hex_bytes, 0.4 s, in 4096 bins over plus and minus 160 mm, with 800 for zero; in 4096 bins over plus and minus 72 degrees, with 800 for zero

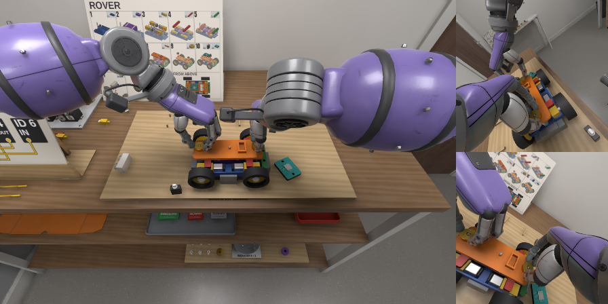R 67 349 324, -1 100 -1, 4 1 100, 14, tips 15 30 124, 24 60 125, 6 59 125, -10 42 57. L -64 351 321, -1 100 0, -100 -1 0, 17, tips 16 -29 124, 24 -60 126, 6 -60 126, -10 -42 57. Base. Head 0 50. Camera 1255, 0 77 64, 100 0 0

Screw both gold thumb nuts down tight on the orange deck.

7FE7FF7DA7FA7FC825D757D379B80A80381F7FA7FF82F80B8008037EB8088037D78067FE822CF781A8A782781079681B7FF791829800800800800800800800800
